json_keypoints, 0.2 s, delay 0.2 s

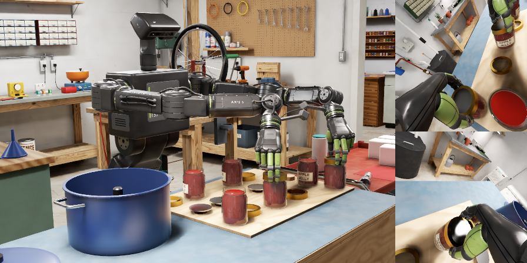R 649 -60 984, 0 0 -100, 54 -84 0, 65, tips 14 7 125, 24 87 125, 6 87 125, -10 40 59, -21 40 53. L 694 221 987, 0 -1 -100, -75 66 0, 65, tips 15 -6 124, 24 -86 125, 6 -86 125, -10 -41 59, -21 -40 53. Base. Camera 1518 -1282 1383, -69 71 -17, 72 69 -3
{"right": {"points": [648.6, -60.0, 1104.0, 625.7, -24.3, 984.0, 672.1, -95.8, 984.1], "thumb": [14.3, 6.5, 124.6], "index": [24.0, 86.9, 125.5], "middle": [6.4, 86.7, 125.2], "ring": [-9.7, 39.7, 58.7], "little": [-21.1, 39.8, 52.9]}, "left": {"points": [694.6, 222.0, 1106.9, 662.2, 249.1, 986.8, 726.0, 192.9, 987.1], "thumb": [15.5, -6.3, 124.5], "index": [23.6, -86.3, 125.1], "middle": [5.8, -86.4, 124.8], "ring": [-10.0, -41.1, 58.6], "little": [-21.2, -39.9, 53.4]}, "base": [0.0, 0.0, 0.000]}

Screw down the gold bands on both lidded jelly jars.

{"right": {"points": [647.7, -59.2, 1103.8, 632.4, -27.7, 983.8, 663.4, -90.8, 983.9], "thumb": [15.6, 16.6, 124.5], "index": [23.8, 82.1, 125.5], "middle": [6.1, 82.4, 125.0], "ring": [-9.7, 41.2, 56.7], "little": [-21.1, 40.7, 51.4]}, "left": {"points": [695.4, 222.5, 1106.4, 669.3, 245.6, 986.3, 720.1, 197.1, 986.5], "thumb": [14.1, -17.3, 124.4], "index": [22.9, -80.3, 125.2], "middle": [5.9, -82.3, 124.4], "ring": [-9.9, -42.0, 56.1], "little": [-21.3, -41.0, 51.5]}, "base": [0.0, -0.2, 0.000]}
